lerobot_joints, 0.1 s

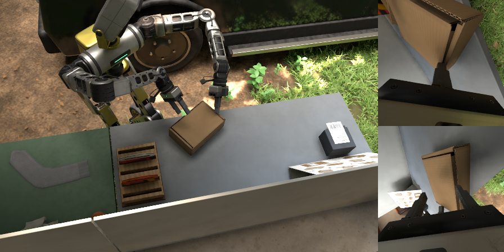R joints 121 4 -112 108 66 -71 21, 469 51 914, 73 5 -68, -68 -1 -74, 72. L joints 97 58 -102 96 108 -38 36, 561 195 868, 48 -55 -68, 5 79 -61, 0. Torso joints 272. Base. Camera 993 -538 2146, -32 39 -87, 72 70 5
{"right_j1.pos": 121.5, "right_j2.pos": 3.5, "right_j3.pos": -112.4, "right_j4.pos": 108.1, "right_j5.pos": 65.9, "right_j6.pos": -71.2, "right_j7.pos": 20.9, "right_grip.pos": 66, "left_j1.pos": 97.0, "left_j2.pos": 58.4, "left_j3.pos": -102.3, "left_j4.pos": 95.8, "left_j5.pos": 107.9, "left_j6.pos": -37.9, "left_j7.pos": 35.7, "left_grip.pos": 0, "t1.pos": 271.5, "forward.pos": 0.0, "left.pos": 0.0, "turn_left.pos": 0.0}

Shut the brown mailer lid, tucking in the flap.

{"right_j1.pos": 121.3, "right_j2.pos": 3.3, "right_j3.pos": -112.4, "right_j4.pos": 107.6, "right_j5.pos": 66.0, "right_j6.pos": -71.1, "right_j7.pos": 20.6, "right_grip.pos": 66, "left_j1.pos": 96.4, "left_j2.pos": 57.7, "left_j3.pos": -103.0, "left_j4.pos": 95.1, "left_j5.pos": 107.4, "left_j6.pos": -37.7, "left_j7.pos": 36.0, "left_grip.pos": 0, "t1.pos": 271.0, "forward.pos": -0.1, "left.pos": 0.1, "turn_left.pos": 0.0}
